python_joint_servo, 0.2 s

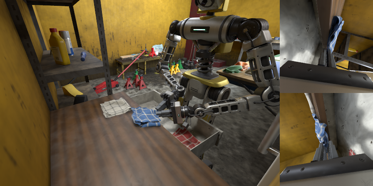R joints 14 14 -80 90 -64 -65 6, 395 26 827, 96 16 -24, -23 -4 -97, 18. L joints 0 33 -45 95 12 4 -78, 418 60 825, 71 -67 -23, 17 -16 97, 4. Torso joints 483. Base. Camera 809 517 1269, -45 -76 -46, -85 52 -2
right.servo_j([0.240, 0.251, -1.388, 1.569, -1.109, -1.128, 0.104])
right.gripper.move(0.018)
left.servo_j([0.008, 0.580, -0.788, 1.664, 0.204, 0.073, -1.354])
left.gripper.move(0.004)
torso.move(0.483)
base.move(0.000, 0.000, 0.000)

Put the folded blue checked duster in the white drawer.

right.servo_j([0.243, 0.249, -1.386, 1.560, -1.108, -1.123, 0.108])
right.gripper.move(0.009)
left.gripper.move(0.006)
